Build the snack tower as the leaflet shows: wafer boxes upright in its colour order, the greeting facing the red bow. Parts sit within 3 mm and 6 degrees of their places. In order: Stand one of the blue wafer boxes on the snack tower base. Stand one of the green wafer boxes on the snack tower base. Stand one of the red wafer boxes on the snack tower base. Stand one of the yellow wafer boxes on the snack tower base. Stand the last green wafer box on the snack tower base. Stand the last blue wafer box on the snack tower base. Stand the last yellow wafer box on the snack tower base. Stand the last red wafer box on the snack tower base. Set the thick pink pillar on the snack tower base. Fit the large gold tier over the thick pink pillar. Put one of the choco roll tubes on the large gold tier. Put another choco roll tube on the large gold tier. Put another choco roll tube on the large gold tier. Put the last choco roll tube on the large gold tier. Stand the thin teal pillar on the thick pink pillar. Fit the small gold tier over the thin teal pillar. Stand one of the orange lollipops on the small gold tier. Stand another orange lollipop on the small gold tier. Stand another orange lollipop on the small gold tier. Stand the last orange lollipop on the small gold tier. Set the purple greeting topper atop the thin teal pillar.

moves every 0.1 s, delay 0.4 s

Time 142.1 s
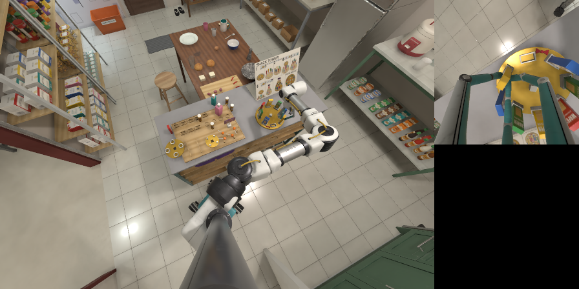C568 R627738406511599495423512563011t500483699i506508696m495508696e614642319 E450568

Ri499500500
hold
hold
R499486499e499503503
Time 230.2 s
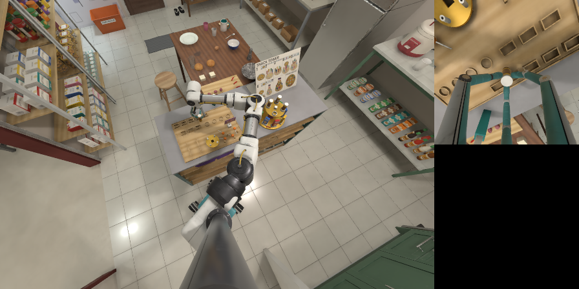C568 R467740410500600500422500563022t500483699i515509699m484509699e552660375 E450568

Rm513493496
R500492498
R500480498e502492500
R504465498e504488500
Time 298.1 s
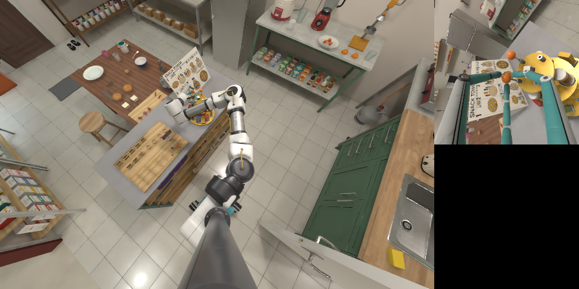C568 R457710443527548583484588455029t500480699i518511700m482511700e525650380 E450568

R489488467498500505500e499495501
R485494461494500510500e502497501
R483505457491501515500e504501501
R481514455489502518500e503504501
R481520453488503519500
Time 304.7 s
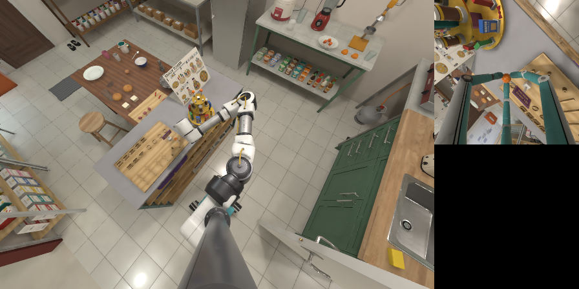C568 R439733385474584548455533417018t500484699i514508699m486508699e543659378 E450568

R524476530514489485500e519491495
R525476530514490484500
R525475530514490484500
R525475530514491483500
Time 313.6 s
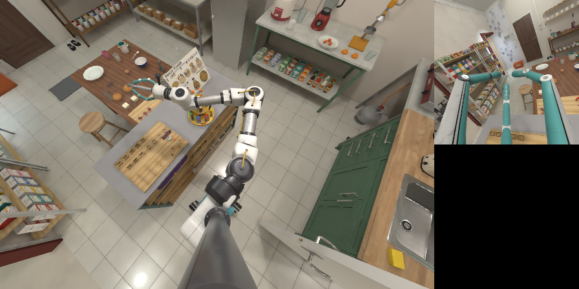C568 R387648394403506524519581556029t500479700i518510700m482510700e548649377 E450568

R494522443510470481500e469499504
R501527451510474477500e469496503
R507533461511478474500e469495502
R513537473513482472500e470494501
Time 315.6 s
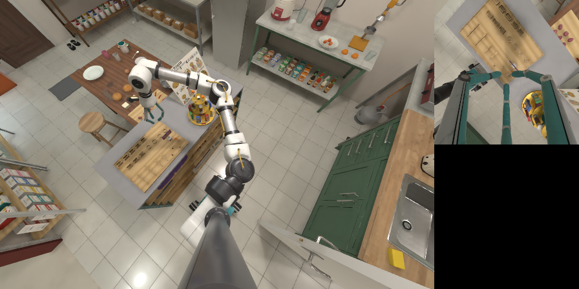C568 R409687371486599491529513595029t500479700i518510700m482510700e505639377 E450568

hold
hold
hold
hold
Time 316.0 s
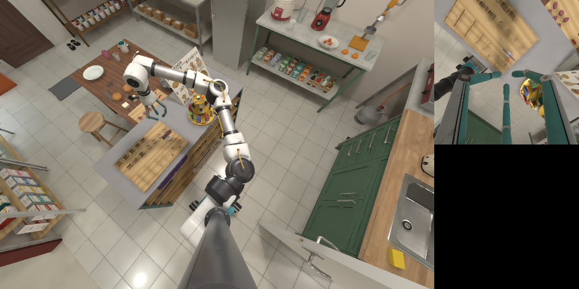C568 R414685376498600498538502592029t500479700i518510700m482510700e502637376 E450568

R500498498499500498500t500498500i502501500m499501500
R499500498498500495500e489493496
R498513499496500490500m499501500e479491493
R496529499494500485500m499501500e473494490
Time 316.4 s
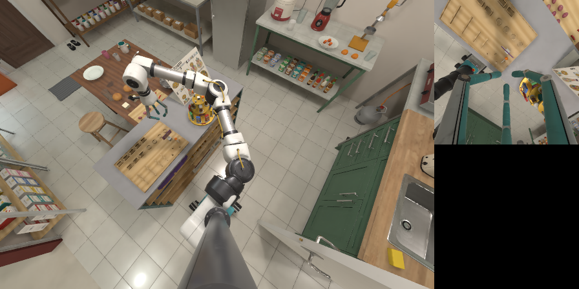C568 R415686377500600500539500592029t500479700i518510700m482510700e501638376 E450568

R496545500493500483500e467499488
R496554500493500484500e465508488
R498559500495500487500e472522491
R499561499496500491500e477530494
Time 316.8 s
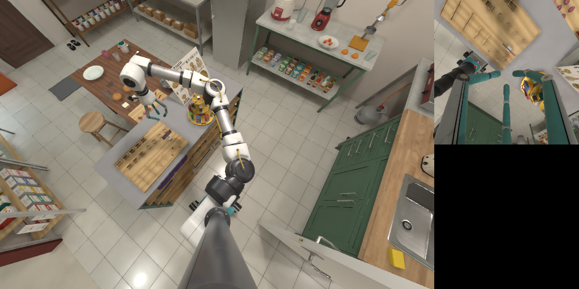C568 R415688376507600497539500592032t500477700i520511700m481511700e498635375 E450568

R500563499498500494500e484533496
R500564499499500495500
R500563498499500497500
R500562498499500498500
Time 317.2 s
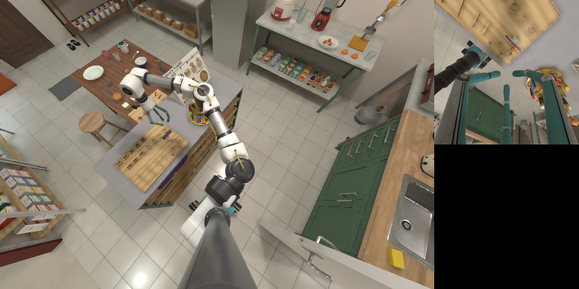C568 R416706376525596489539500592033t500477700i520511700m480511700e487638371 E450568

R501562498
R501562498
R501561499
R500557498
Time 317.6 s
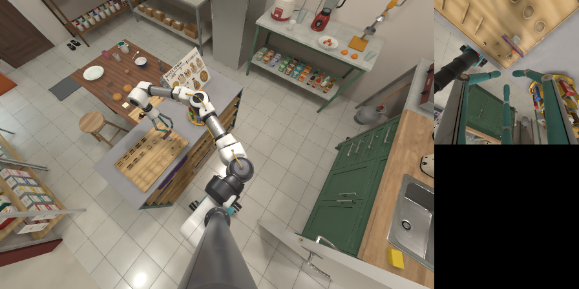C568 R416728376531594487539500592033t500477700i520511700m480511700e482649369 E450568

R500547498
R500535498
R501520499
hold
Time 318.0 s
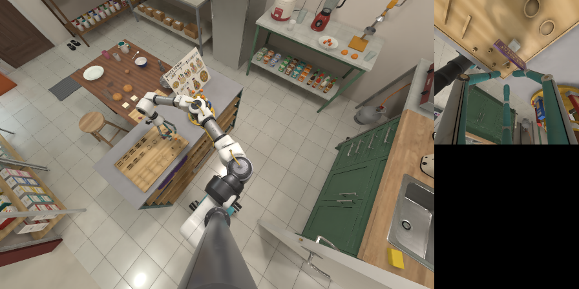C568 R416750376532594486539500592033t500477700i520511700m480511700e479660367 E450568

hold
R500499498
R500499498
hold
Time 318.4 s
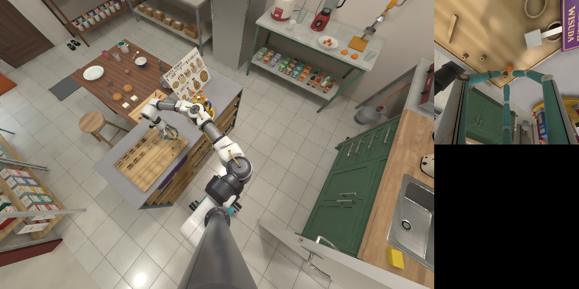C568 R416761376531594486539500592033t500477700i520511700m480511700e477667365 E450568

R500502499
R499509499
R499515499
R499519499
R500519499
R501518498
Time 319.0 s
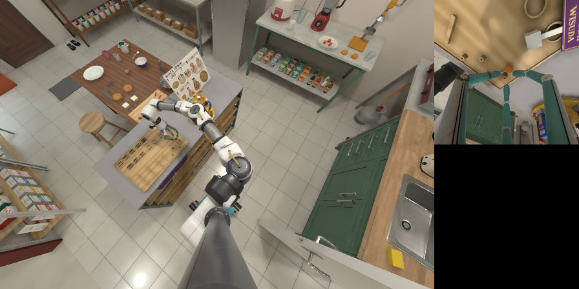C568 R416762376531594487539500592033t500477700i520511700m480511700e477668365 E450568

R501514498
hold
hold
hold
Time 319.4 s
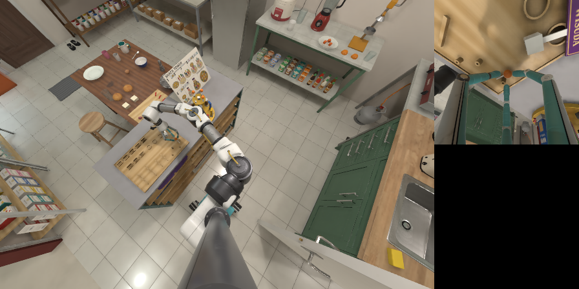C568 R415768377531594486539500592033t500477700i520511700m480511700e475671363 E450568

Rt500506500i496498501m505497500
hold
Rt500506500i496498500m505497500
Rt500506500i495497500m505497500
Rt500506500i495497500m501499500
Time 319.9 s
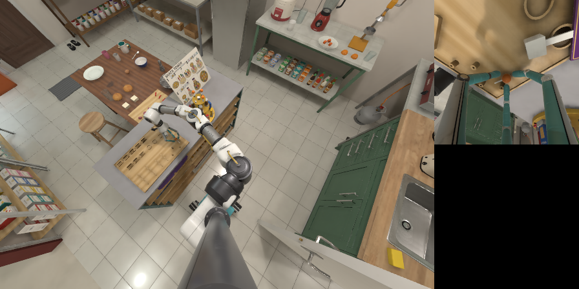C568 R415772377531594487539500592032t500477700i519511699m480511700e474673362 E450568

Rt500500499i499499500
Rt500505498i494496497m507495497
Rt500509496i490494495m513492495
Rm512493496
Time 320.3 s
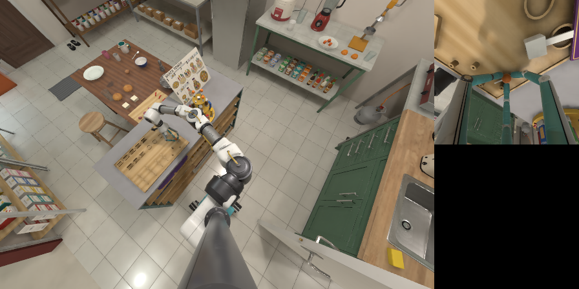C568 R416772377531594487539500592020t500484700i514509700m485509700e474673362 E450568

hold
Rt500508498
hold
hold
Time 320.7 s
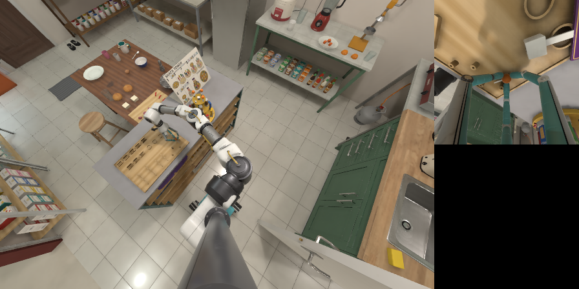C568 R416772377531594487539500592018t500485699i513508699m486508700e474673362 E450568

R500486498
R500472498
R500453499
R501441499
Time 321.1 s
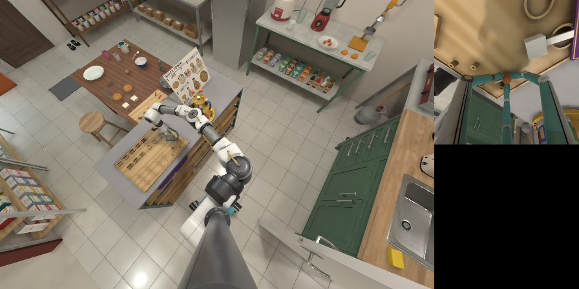C568 R416772377531594486539500592018t500486699i513508699m486508700e474673362 E450568

R502432500501501499500
R504430502503503498500
R509434507508507496500
R514441512512511495500i490494497m512492496
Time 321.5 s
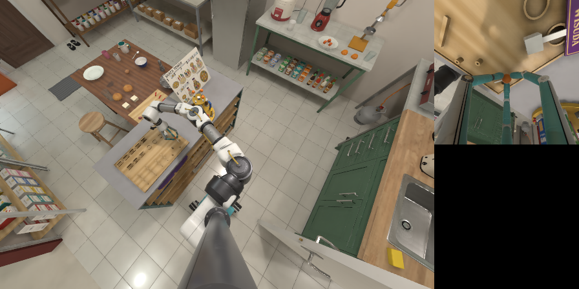C568 R416765377531594487539500592018t500486699i513508699m486508700e476669364 E450568

R518451516516513494500
R519460518517515495500
R519468518518515495500t500510497i488493496m513491495e509473503
R519473519519515496500t500511497i487492495m514490494e509476503
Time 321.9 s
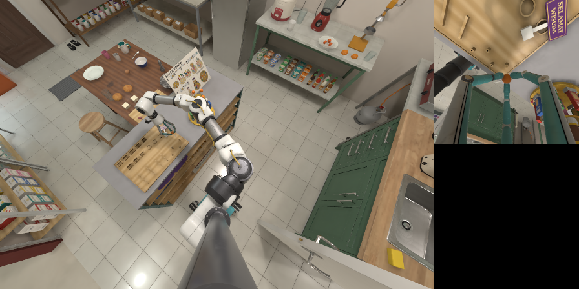C568 R417743378532594489542496591017t500486699i513508699m486508700e480657368 E450568

R519476518519515496500i486492495m515490494
R519478518519515497500t500508498i491494497m511493496
R519481518519515497500
R520484519520514498500
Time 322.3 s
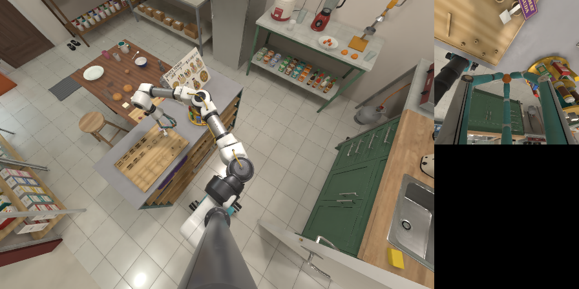C568 R423728385536593501555477580017t500486699i513508699m486508700e484647371 E450568

R519484519520514498500
R519485519520513499500
R519485519520513500500
R520486518521513501500
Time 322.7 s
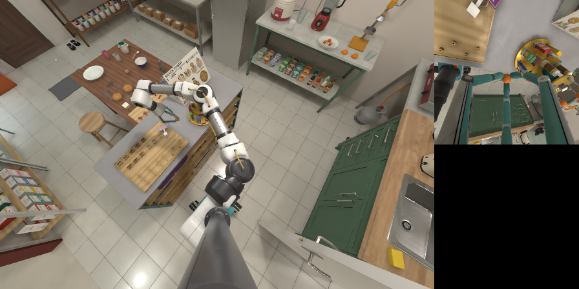C568 R430720393541590515567459562017t500485700i513508700m486508700e488640372 E450568

R520486518521513501500
R520486518521513502500
R519487519521512502500
R519487520521512503500
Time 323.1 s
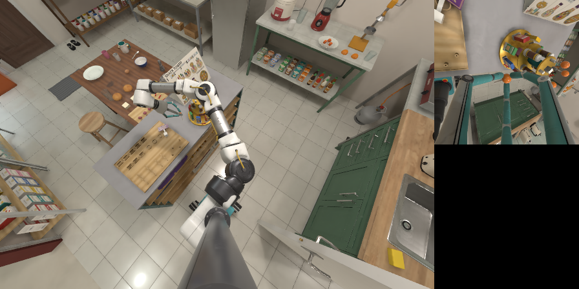C568 R436715401545585528574447540017t500485700i513508700m486508700e491636372 E450568

R519487519521511503500
R520487519521511504500
R520487518522511504500
R520487519522510505500
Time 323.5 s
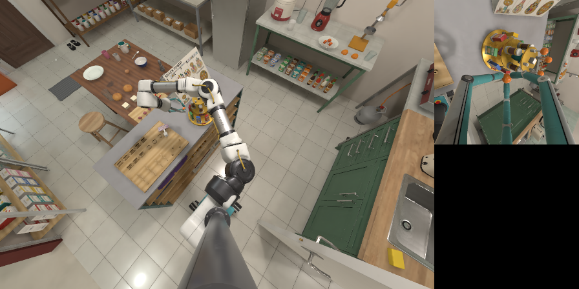C568 R443711409549577541580442515017t500485700i513508700m486508700e494633373 E450568

R519488519522510505500
R519488519521509506500
R519490519521509506500
R519491517520508506500
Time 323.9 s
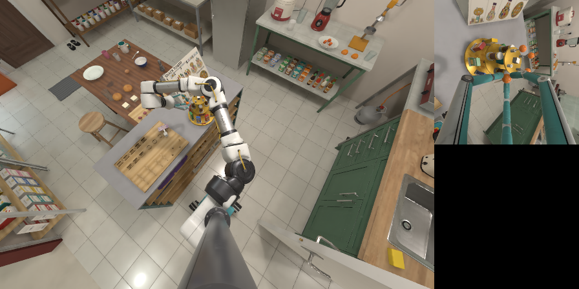C568 R450706417552568552583445490017t500485700i513508700m486508700e498630374 E450568

R515497513517506504500
R510503508512504503500
R505505504
R502503501
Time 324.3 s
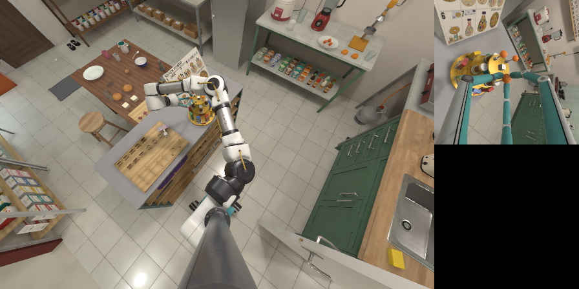C568 R456702424554557562584456468017t500485700i513508700m486508700e501629375 E450568

hold
hold
hold
hold
